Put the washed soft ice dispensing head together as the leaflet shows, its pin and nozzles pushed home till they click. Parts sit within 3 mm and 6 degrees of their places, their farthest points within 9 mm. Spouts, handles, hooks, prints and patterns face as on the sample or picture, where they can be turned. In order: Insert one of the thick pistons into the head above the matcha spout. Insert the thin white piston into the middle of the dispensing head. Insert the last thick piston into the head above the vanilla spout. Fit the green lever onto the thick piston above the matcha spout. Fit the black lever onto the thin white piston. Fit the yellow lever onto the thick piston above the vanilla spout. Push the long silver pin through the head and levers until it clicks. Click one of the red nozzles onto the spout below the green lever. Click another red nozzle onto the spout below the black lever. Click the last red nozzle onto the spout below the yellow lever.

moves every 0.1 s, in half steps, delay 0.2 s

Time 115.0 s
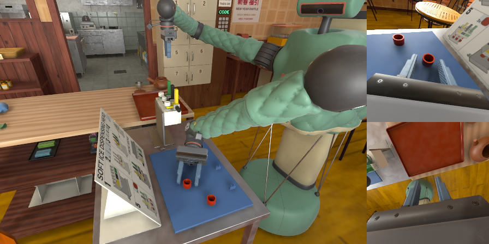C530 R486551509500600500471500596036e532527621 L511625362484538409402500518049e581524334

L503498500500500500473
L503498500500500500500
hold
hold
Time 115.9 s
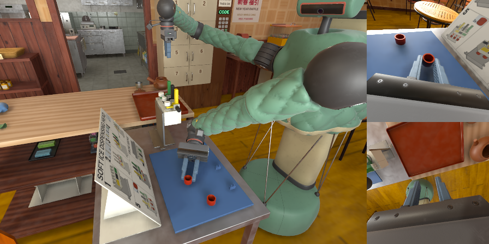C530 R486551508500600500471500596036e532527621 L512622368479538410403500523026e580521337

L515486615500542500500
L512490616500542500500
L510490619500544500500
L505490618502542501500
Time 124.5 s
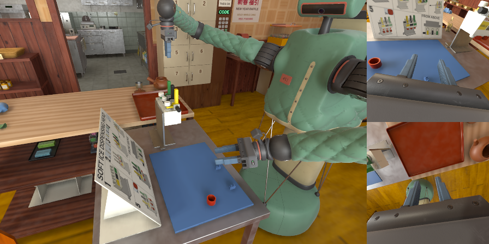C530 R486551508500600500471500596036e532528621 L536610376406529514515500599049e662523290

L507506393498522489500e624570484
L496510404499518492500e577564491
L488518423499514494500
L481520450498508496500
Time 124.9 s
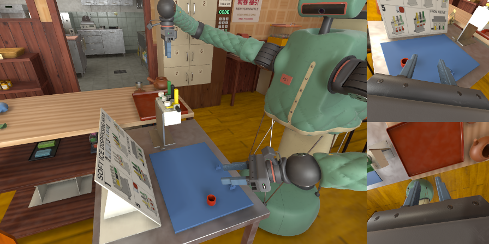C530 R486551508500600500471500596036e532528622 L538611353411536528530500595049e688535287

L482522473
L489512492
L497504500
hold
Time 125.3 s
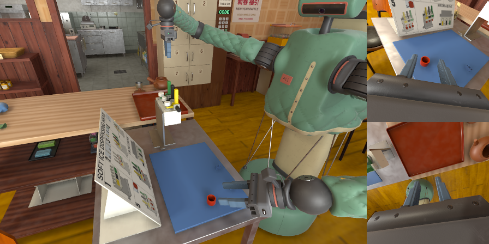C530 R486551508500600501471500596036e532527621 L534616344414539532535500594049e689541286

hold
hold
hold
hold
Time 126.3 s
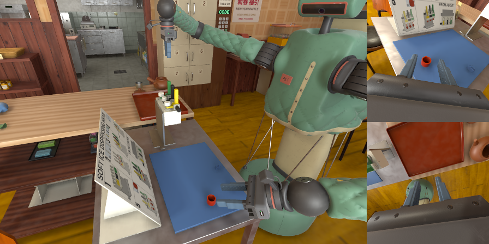C530 R486551508500600501471500596036e532527621 L534616344413539532535500594049e688541286

L477538508
L481530506
L491514506
hold
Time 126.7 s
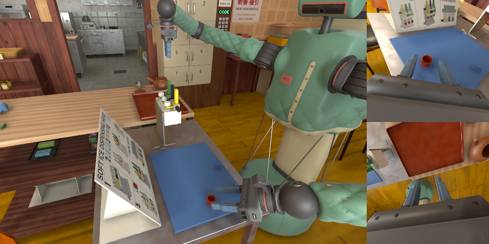C530 R486551508500600501471500596036e532527621 L530623346413539532535500594049e682546285

L503496500500500500500
L503496500500500500460
L500498500500500500460
L500498500500500500460
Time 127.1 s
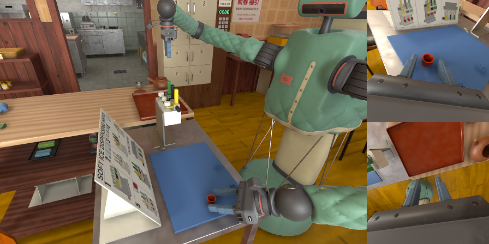C530 R486551508500600500471500596036e532527621 L529625346413539532535500594049e682547285

L502498501500500500463
hold
hold
hold
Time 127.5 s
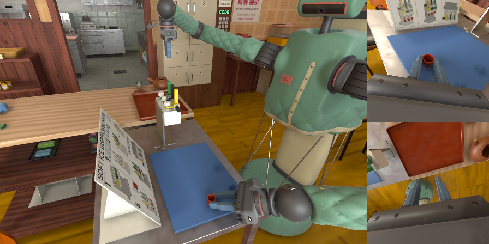C530 R486551508500600500471500596036e532527621 L529625346413539532535500594026e681547285

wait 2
L499474512
L496450527500496500500
L489436554500488500500e448430508
L485436577500482500500e435440509
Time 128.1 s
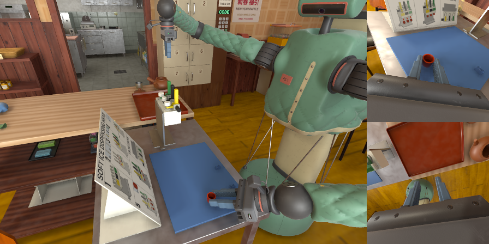C530 R486551508500600501471499596036e532527621 L528620349413538531534500594026e679542286

L484444593500476500500e416464512
L481456597500474500500e412492507
L479466603500474500500e394520512
L479474603500476500500e379520520
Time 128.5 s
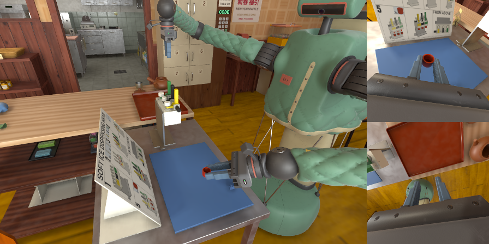C530 R486551509500600500471500596036e532528621 L524609367409539517518500598026e665533288

L478482604500474500500e355506533
L475486605499474502500e340496547
L474494607499474502500e334502560
L472498603500474500500e334506574
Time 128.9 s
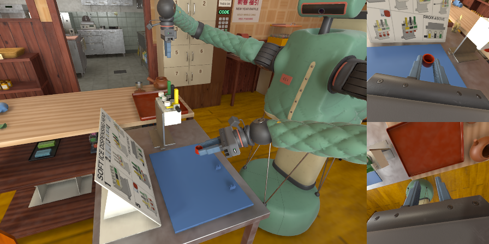C530 R486551508500600501471500596036e532527621 L519605389408539500500500600026e636534294

L471502601500474500500e337510583
L469508600499474502500e340522596
L463516594499474502500e354534600
L459516586502476501500e375534598
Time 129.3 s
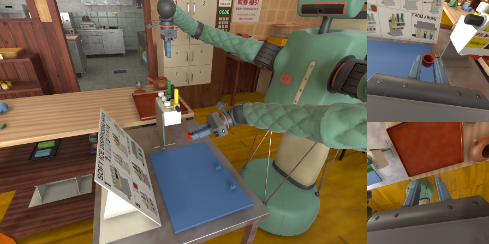C530 R486551509500600500471500596036e532527621 L512606411410539482481500598026e602536312

L457514572502482501500
L457510551500488500500
L464504526500494500500
L471498509
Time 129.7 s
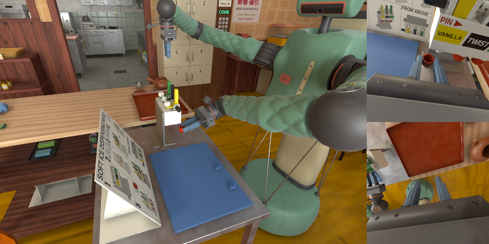C530 R486552509500600500471500596036e532527621 L503610427413539470467500595026e581542330

L484496499
hold
L501496498
hold
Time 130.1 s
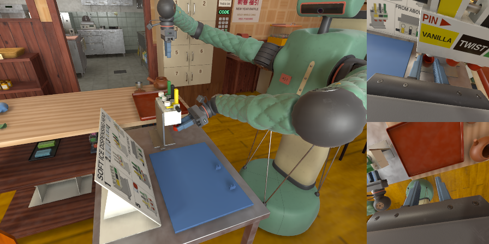C530 R486551508500600500471500596036e532527621 L499610428413539469467500594026e579542332

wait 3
L504496498
hold
hold
L503498500
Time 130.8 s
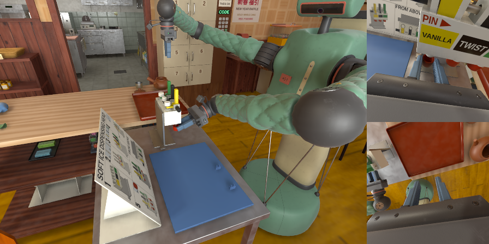C530 R486551509500600500471500596036e532527621 L499610428413539469467500594026e579542332

hold
L501494498
L501486498499500502500
L503480500498500503500
L503478502497500508500
L502476501498500510500
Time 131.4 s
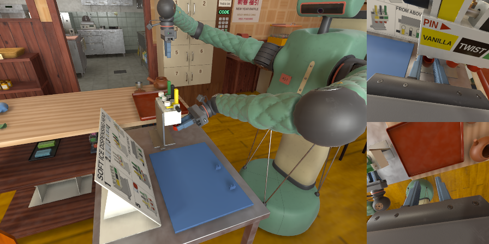C530 R486551508500600500471500596036e532527621 L499608427413538469467500594026e579541332

L501478498497498508500
L501478498
L503480500499500504500
hold
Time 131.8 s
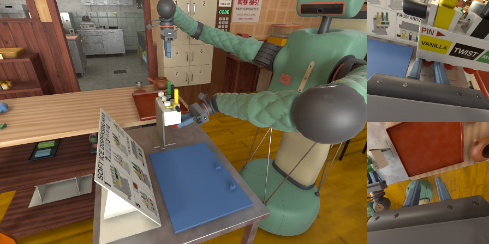C530 R486552508500600500471500596036e532527621 L499606428412535468466501594026e579540332

hold
hold
L503490500499500504500
L504496498500500500515
L504498498
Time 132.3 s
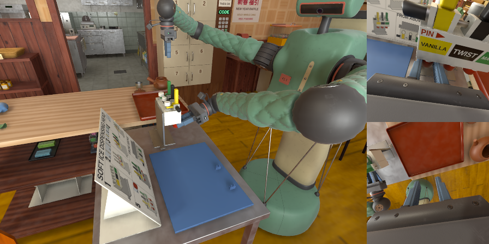C530 R486551509500600500471500596036e532527621 L499606428412535469467500594026e579540332

hold
hold
L502500497
L502516497499500502500
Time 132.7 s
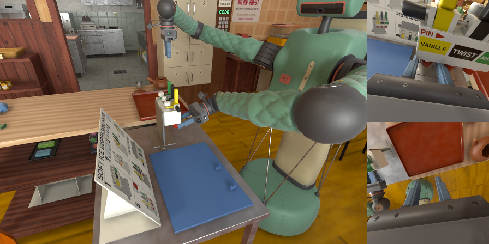C530 R486551509500600500471500596036e532527621 L499606428412535469467500594040e579541332

L502532497497500505500
L500534497494500515500
L496524499492500526500e477528526
L496514499490500532500
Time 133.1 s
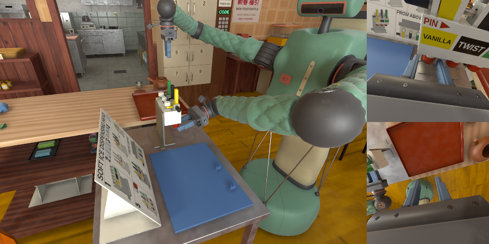C530 R486551508500600500471500596036e532527621 L498611427410530468467500594041e578544333

L498506499491500530500
L500500497494500523500
L501500498494500515500
L501498498
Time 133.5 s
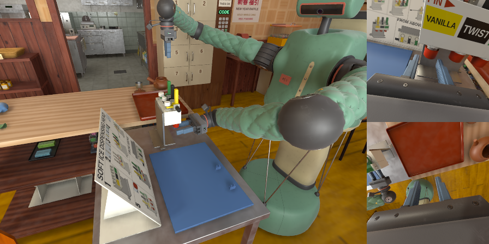C530 R486551509500600500471500596036e532527621 L497613427406509467467499594041e574548337

hold
hold
L503498500500500500460
hold
hold
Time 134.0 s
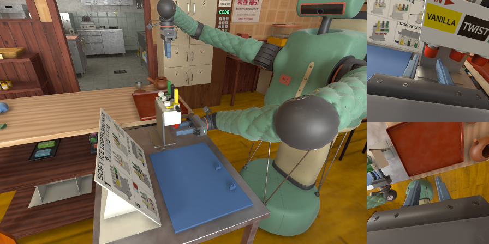C530 R486551509500600500471500596036e532527621 L497613427406505467467500594041e574549338

hold
hold
hold
L501492498
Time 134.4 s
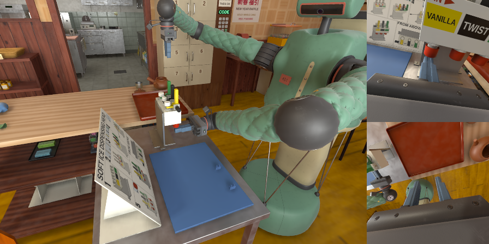C530 R486551509500600500471500596036e532527621 L497613427406505467467500594000e574549338

L501482498
L501476498
L503476500
L500472500
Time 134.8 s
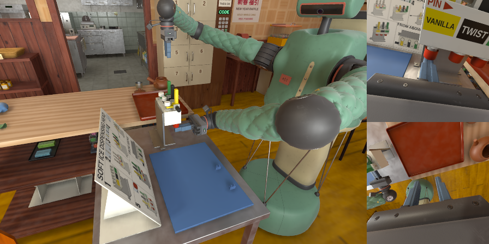C530 R486551508500600500471500596036e532527621 L497611427406506467467500594000e574548337

L500466500
L500464500
L499466502500500507500
hold
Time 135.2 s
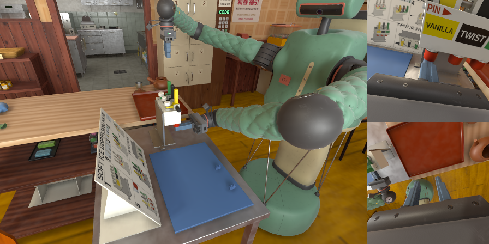C530 R486552508500600500471500596036e532527621 L497610427406508467467500594000e575546337

hold
L501486498
L506498499
L523498502e494510508
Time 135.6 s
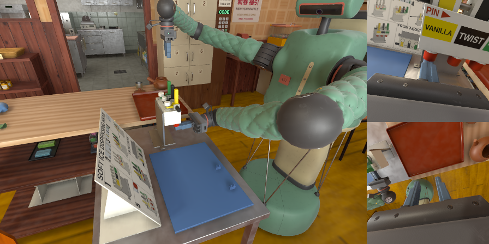C530 R486551509500600500471500596036e532527621 L497610427406507467467500594000e575547337

L547494506499500502540e498504503
L573476507499500502540e505492493
L593456507500500503540
L596450499500500503540
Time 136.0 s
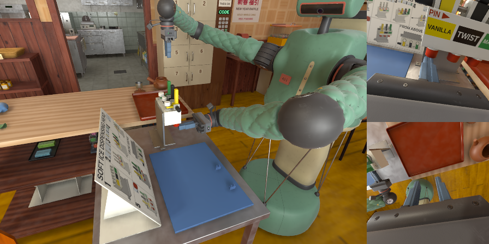C530 R486552508500600500471500596036e532527621 L506608428406506467467500594000e575546336

L588460486499500502529
L567480471
L549500461e529496469
L526524452500498500500e528508471
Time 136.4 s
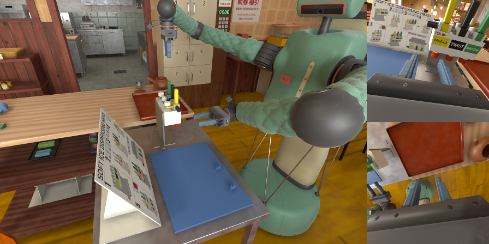C530 R486551509500600500471500596036e532527621 L523600426406505467467500594050e580543331

L510536451e529520469
L506534460e532540464
L509522472e536550459
L509508487e524536473
